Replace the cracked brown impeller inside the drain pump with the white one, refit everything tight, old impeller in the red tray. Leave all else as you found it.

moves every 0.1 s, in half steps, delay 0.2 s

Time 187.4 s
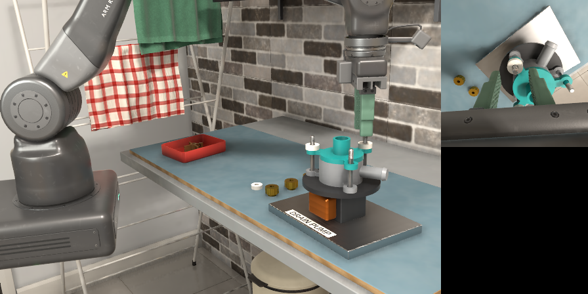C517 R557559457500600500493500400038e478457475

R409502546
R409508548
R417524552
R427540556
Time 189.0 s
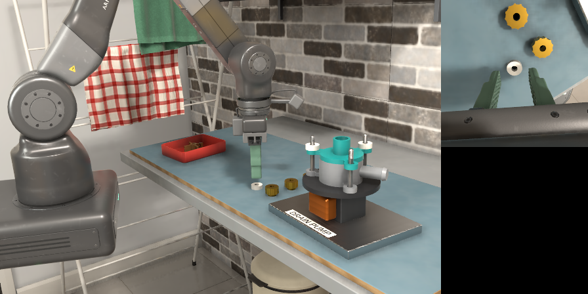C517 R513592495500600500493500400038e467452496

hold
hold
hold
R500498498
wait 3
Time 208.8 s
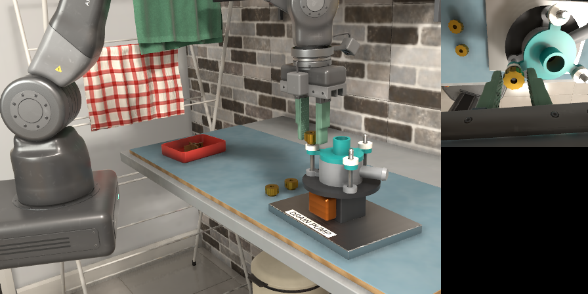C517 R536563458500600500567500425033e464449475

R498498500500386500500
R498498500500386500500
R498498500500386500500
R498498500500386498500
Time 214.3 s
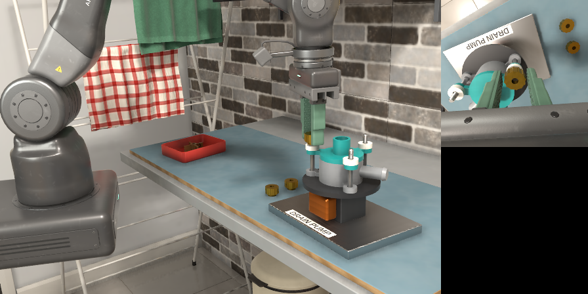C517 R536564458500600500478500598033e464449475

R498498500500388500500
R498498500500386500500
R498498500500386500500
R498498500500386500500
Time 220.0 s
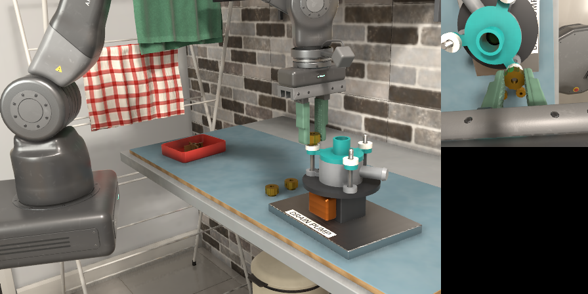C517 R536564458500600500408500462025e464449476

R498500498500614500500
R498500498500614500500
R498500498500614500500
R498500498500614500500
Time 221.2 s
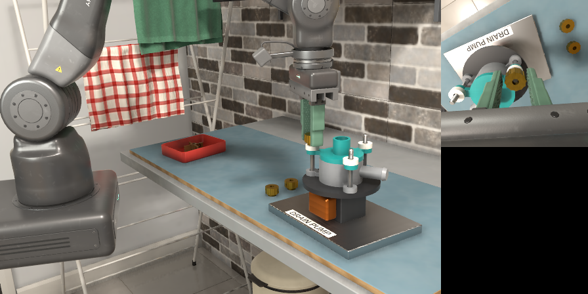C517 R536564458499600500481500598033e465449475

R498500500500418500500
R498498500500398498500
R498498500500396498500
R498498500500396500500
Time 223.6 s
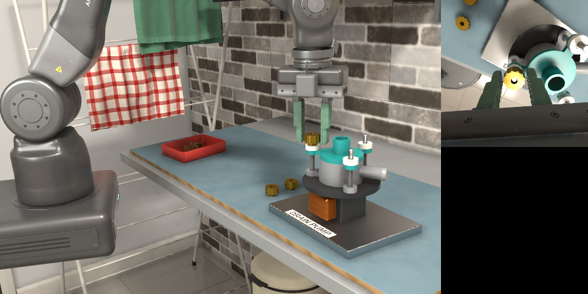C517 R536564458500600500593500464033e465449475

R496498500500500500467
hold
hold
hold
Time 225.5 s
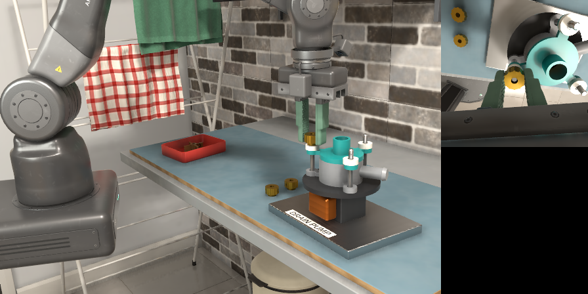C517 R536564458500600500566500424025e464449475

R498498500500606500500
R498498500500606500500
R498498500500606500500
R498498500500606500500
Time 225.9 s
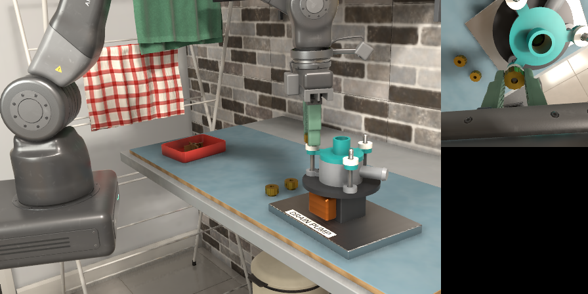C517 R536564458500600500493500400025e464449475

R498498500500606500500
R498498500500606500500
R498498500500606500500
R498498500500598500500
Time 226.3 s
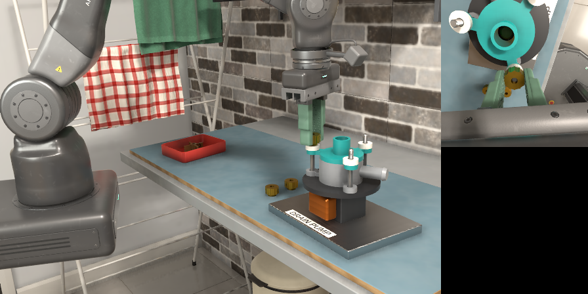C517 R536564458500600500425500434025e464449476

R498498500500562500500
R496498500500524500500
hold
hold
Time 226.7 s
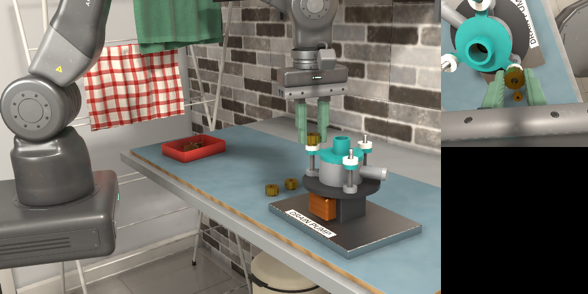C517 R536564458500600500401500484025e464449476

R496498498500500500513
hold
hold
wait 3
R500500502
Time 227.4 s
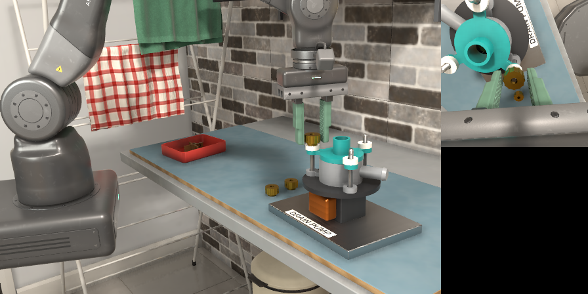C517 R536564458500600500401500485038e464449476

hold
hold
hold
R498482500500486500500
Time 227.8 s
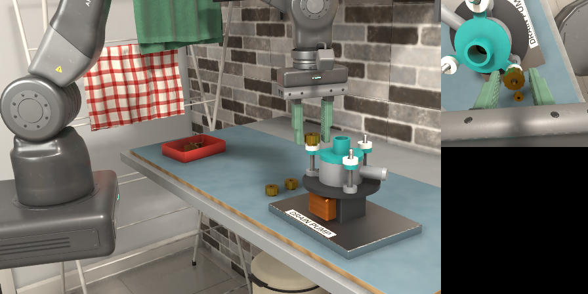C517 R536564458500600500401500485038e465449476

R498466502500472500500
R498460508500464500500
R500466518500462500500
R503480532500460500500
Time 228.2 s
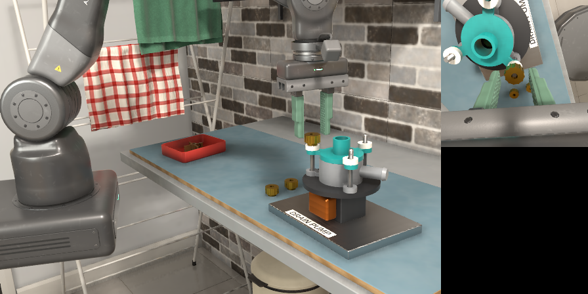C517 R536560458500600500404500472038e463448476

R503496544500460500500
R503506548500462500500
R501512548500462500500
R497518544500462500500
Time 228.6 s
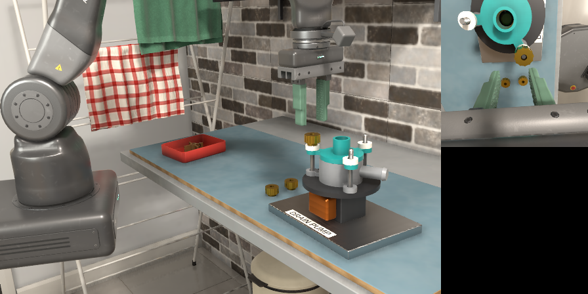C517 R537557465500600500416500445038e461447478

R495524540500460500500
R493530534502460500500
R491536532502462500500
R489540530500462500500
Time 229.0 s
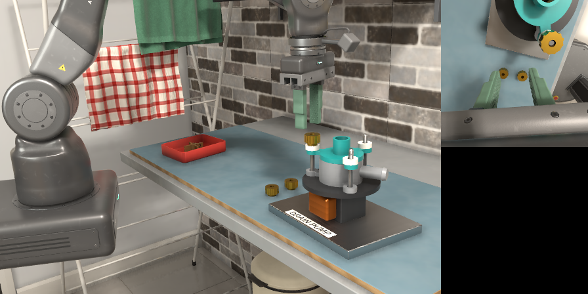C517 R537562475500600499436499424038e462448482

R487542528500460500500
R487542528500460498500
R487542528500462498500
R487542528500462500500
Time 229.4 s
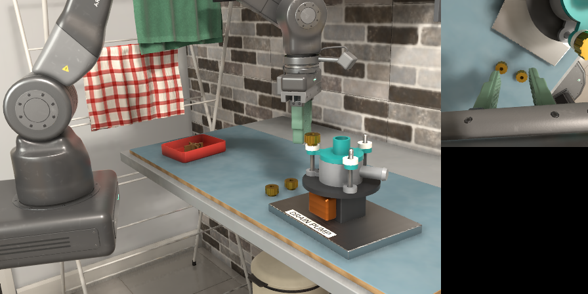C517 R535571481500600500460500408038e465450485

R489544528500462500500
R487544526500462500500
R487544524500460500500
R491544520502460500500
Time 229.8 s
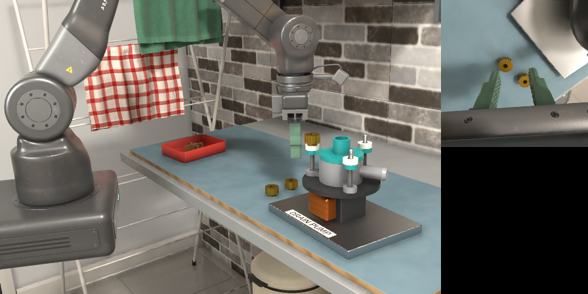C517 R532580487500600499488499401038e469452489

R492544514502464500500
R496534506500476500500
R496520502500488500500
R498508500
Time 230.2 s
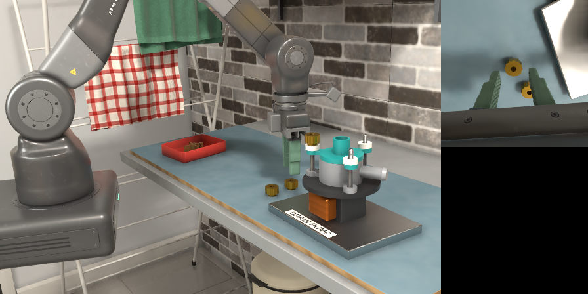C517 R531590491500600500515500401038e475456493

hold
hold
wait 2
R498512500
R498524500
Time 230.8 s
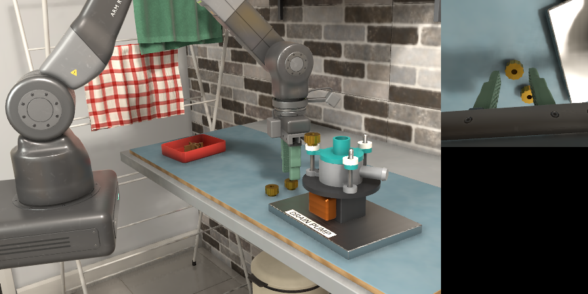C517 R531592491500600500518500402038e476458493

R498530500
R498526500
R498516500
hold
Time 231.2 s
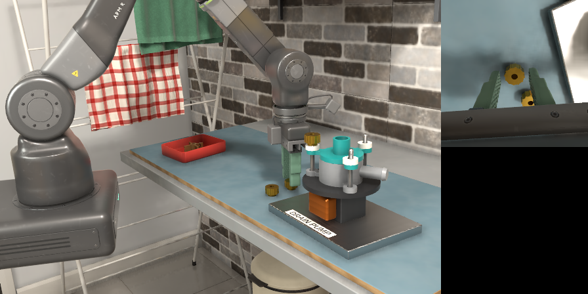C517 R531596491500600500518500402038e479460494

hold
R498498500500500498462
hold
R498500500500500500500
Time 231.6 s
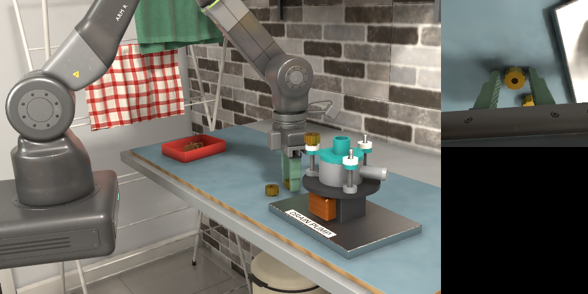C517 R531598491500600500518500402038e481461495

hold
hold
R500498498
hold
hold
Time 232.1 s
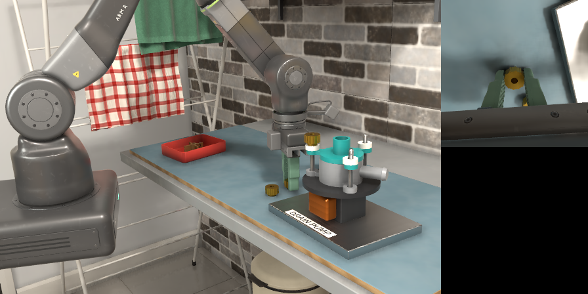C517 R530598491500600500518500402024e481461495

hold
R498480500500492500500
R498460500500484500500
R500438496500476500500
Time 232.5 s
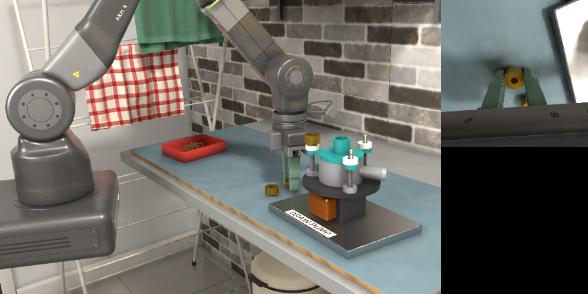C517 R531598491500600500519500402024e481461495

R502424490500468500500
R507420478500466500500
R511422466500464500500
R515426458500464500500
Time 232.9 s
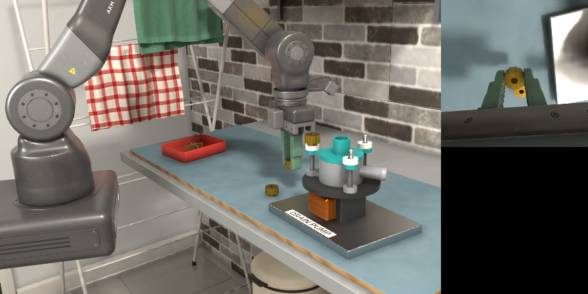C517 R531584490500600500538500407024e473455492

R517428454500464500500
R517428452500466500500
R519430453500466500500
R527440453498464500500
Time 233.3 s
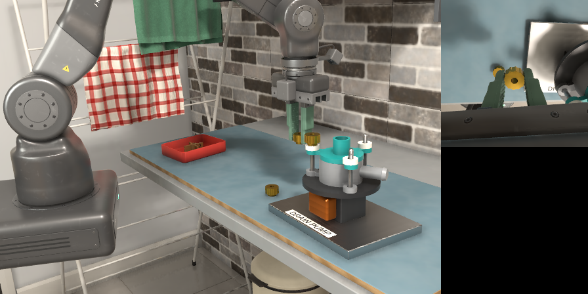C517 R535569481500600501561501420024e465450486

R535452451498464500500
R545468449500464498500
R553480449500466498500
R561490448500466500500
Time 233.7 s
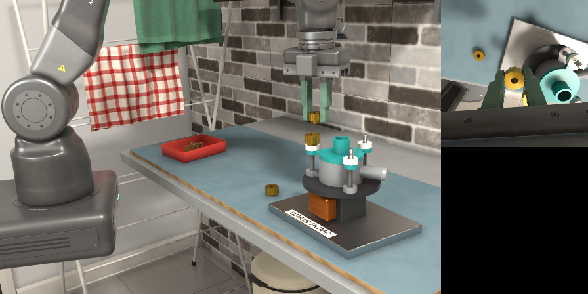C517 R541557470500600500579500439024e463448481

R563496450500466500500
R555506457500468500500
R539512467498472498500
R522514483498482498500
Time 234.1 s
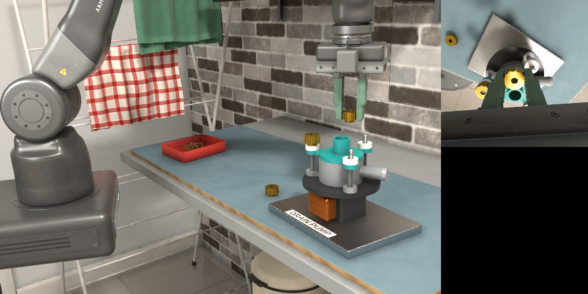C517 R554556459500600501592501461024e472453476

R506512494
R498506500
hold
R498498502
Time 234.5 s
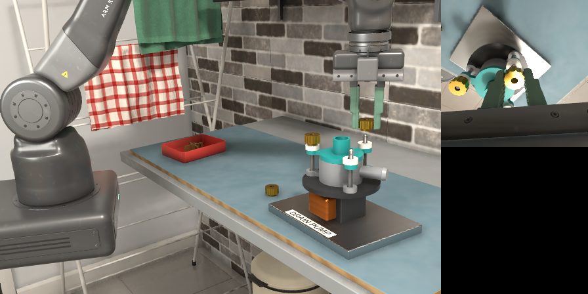C517 R559559456500600500596500471024e478457475

hold
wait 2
R498502500
R498504500
R498508500
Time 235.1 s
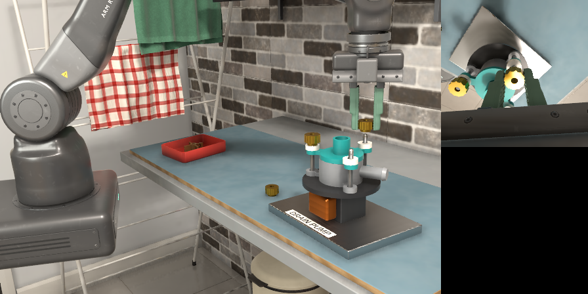C517 R559559456500600500596500471024e478457475

R496512500
R496516500
R498518500
hold
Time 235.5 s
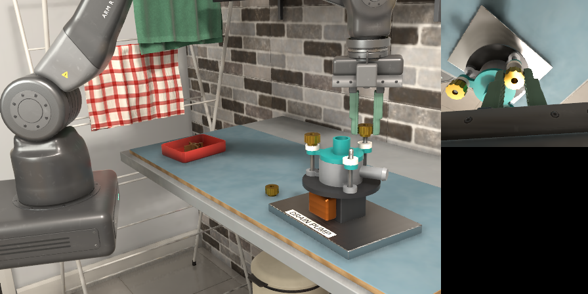C517 R558561456500600500596500471024e479458475

R498502500
hold
hold
R498500500500542500500
R498500500500584500500
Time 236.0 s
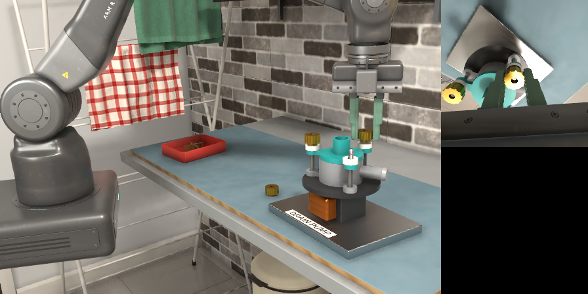C517 R558563456500600500596500471024e480459474

R498500500500602500500
R498500500500604500500
R498500500500606500500
R498500500500606500500
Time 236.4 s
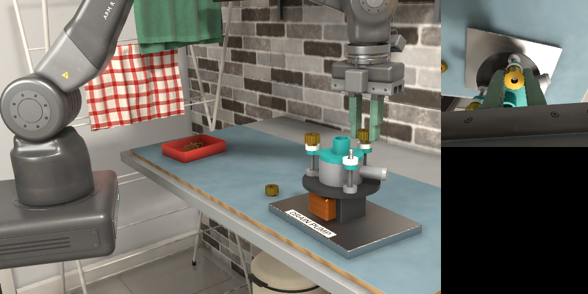C517 R558563456500600500564500423024e480459474

R498500500500604500500
R500500500500604500500
R500500498500604500500
R500500498500606500500
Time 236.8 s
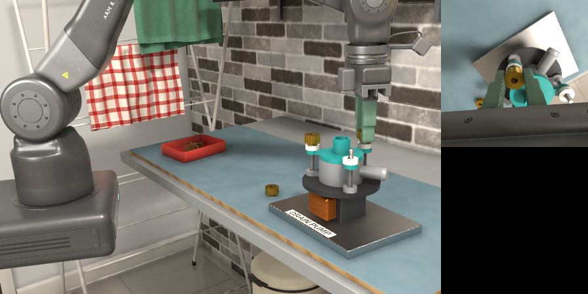C517 R558563456500600500492500400024e480459475

R498500498500606500500
R498500498500604500500
R498500498498604500500
R498500498498604500500
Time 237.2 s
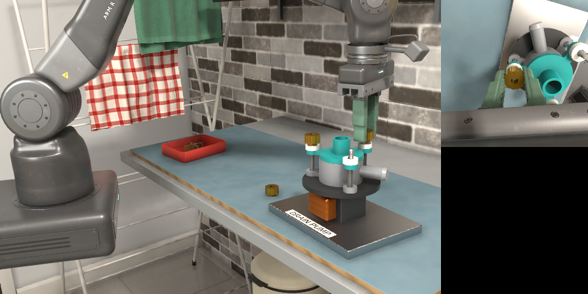C517 R558563456500600500425500434024e480459475

R498500498500604500500
R498500496500606500500
R498500496500606500500
R498500498500604500500
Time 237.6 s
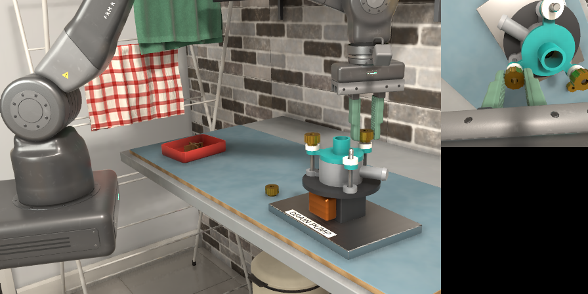C517 R559563456500600500400500504024e480459475

R496500498500604500500
R496500498500604500500
R496500498500606500500
R496500498500598500510
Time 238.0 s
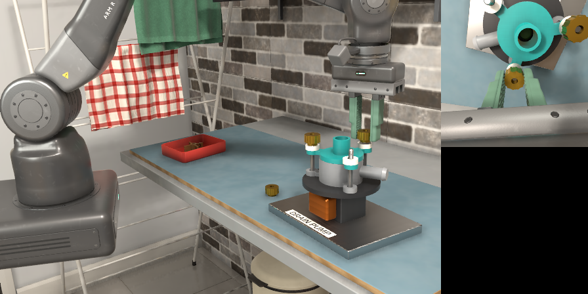C517 R559563456500600500431500573024e480459475

R496500498500562500509
hold
R496500498500504500500
R498498500500492500500
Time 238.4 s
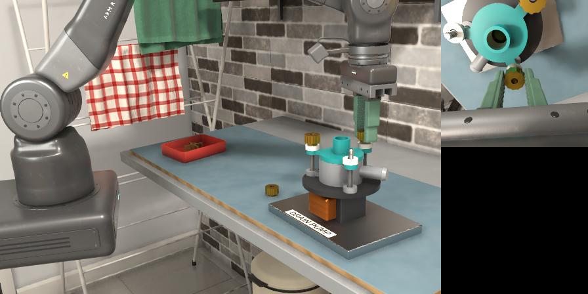C517 R558564456500600500481500598034e480459475

R500498502500454500500
R500498502500412500500
R498498502500390500500
R496498500500386500500
